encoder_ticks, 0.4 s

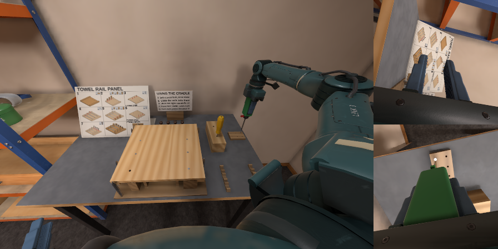R joints 111 74 -117 57 98 -88 -80, 424 -637 188, -1 1 -100, -88 48 1, 42. L joints 20 65 -82 130 -65 -74 22, 395 236 111, 100 -2 -2, 2 1 100, 26. Torso joints 361. Base. Head -32 38. Camera 103 -46 542, 67 -42 -62, -53 -85 0
3313,2892,720,2693,3168,1041,1132,42,2280,2788,1116,3524,1305,1204,2300,26,361,0,0,2048,1684,2481

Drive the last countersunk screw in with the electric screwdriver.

3310,2894,723,2699,3165,1044,1108,32,2280,2789,1116,3524,1305,1204,2301,26,361,0,0,2048,1684,2481
